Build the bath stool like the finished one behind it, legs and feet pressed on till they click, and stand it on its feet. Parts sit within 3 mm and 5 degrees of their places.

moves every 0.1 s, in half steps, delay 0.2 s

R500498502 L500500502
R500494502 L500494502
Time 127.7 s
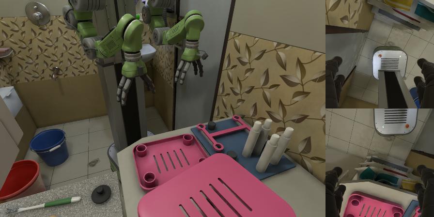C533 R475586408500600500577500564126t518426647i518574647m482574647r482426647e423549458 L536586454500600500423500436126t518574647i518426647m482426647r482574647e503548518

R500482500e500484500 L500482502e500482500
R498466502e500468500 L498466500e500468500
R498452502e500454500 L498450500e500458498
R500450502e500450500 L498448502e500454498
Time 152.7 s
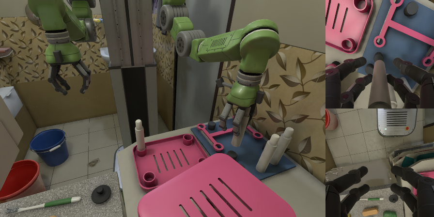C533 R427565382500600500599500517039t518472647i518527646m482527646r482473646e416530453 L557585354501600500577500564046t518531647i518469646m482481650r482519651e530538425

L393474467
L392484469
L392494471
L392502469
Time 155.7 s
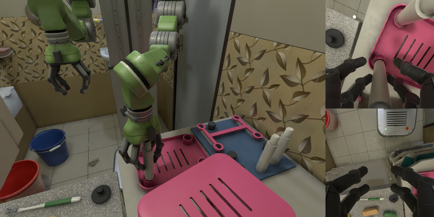C533 R426565382500600500599500517039t518472647i518527646m482527646r482473646e416530453 L488597333500600500577500564046t518531647i518469646m482481650r482519651e504537409

L502520502
L500520502
L502518502
L502510502
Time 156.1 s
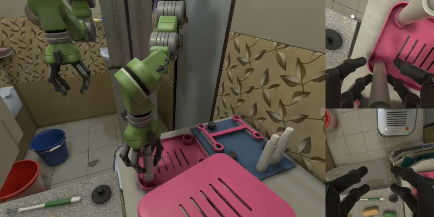C533 R426565382500600500599500517039t518472647i518527646m482527646r482473646e416530453 L488601333500600500577500564046t518531647i518469646m482481650r482519651e504537409

hold
hold
L502506502m500513496r500487496
L500514500m500504499r500495499
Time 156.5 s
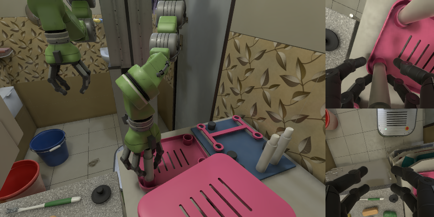C533 R426565382500600500599500517039t518472647i518527646m482527646r482473646e416530453 L488604333500600500577500564046t518531647i518469646m482481650r482519651e504538409

L502522502i500499500m500499500r500501500
L501530504t500502500i500498500m500498500r500501500
L502528502t500503500i500497500m500498500r500502500
L501528504t500504500i500497500m500498500r500502500
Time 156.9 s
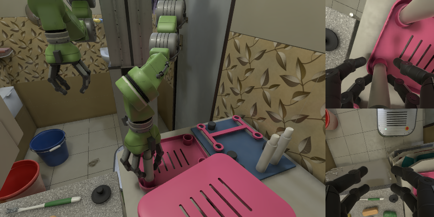C533 R426565382500600500599500517039t518472647i518527646m482527646r482473646e416530453 L488605333500600500577500564046t518531647i518469646m482480650r482521651e504538408

L502532509t500506500i500494500m500495499r500504498
L504536511t500503500i500496500m500493497r500505496
Lt500501500i500498500m500491497r500508495
Lt500497500i500502500m500492498r500507497
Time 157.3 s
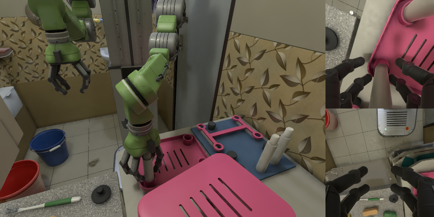C533 R426565382500600499599500517039t518472647i518527646m482527646r482473646e416530453 L488607332500600498577501564054t518535647i518465646m482477650r482524651e503538408

Lt500496500i500503500m500496499
Lt500495500i500504500r500501500
L504526509i500505500
L504490511
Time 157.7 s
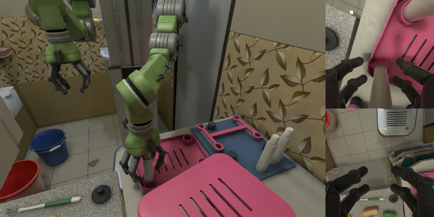C533 R426564382500600499599500517039t518472647i518527646m482527646r482473646e416530453 L488607332500600497577502564054t518534647i518464646m482469647r482532646e504538408

L502448511
L499406504
L500382502500498500500
L501380504
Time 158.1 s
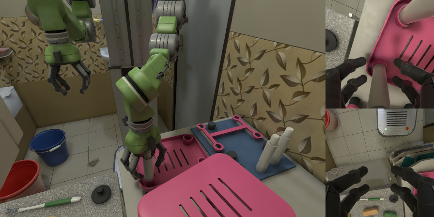C533 R426565381500600500599500517039t518472647i518527646m482527646r482473646e416530453 L488603333500600500577500564047t518531647i518469646m482469647r482531646e504538409

L503384503502496500500
L521396498502494500500
L546412495502494500500
L574430499502492500500
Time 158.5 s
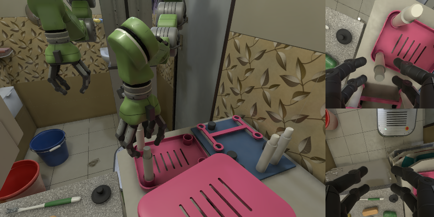C533 R426564382500600500599500517039t518472647i518527646m482527646r482473646e416530453 L488579333500600499576501565046t518531647i518469646m482469647r482531646e504532408

L593444505502488500500
L606460510500486498500
L610472511500486498500
L614484514500486500500
